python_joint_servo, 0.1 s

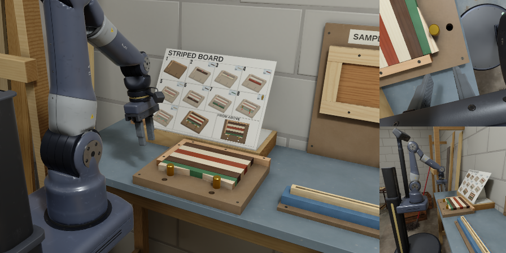R joints -2 9 117 -10 55 -82, 341 -21 125, 0 -15 -99, -100 -1 0, 36. Torso joints 507. Base. Camera -556 -619 601, 83 42 -38, 46 -89 2
arm.servo_j([-0.041, 0.152, 2.043, -0.183, 0.958, -1.429])
arm.gripper.move(0.036)
torso.move(0.507)
base.move(0.000, 0.000, 0.000)

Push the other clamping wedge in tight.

arm.servo_j([-0.071, 0.056, 2.001, -0.163, 1.106, -1.431])
arm.gripper.move(0.076)
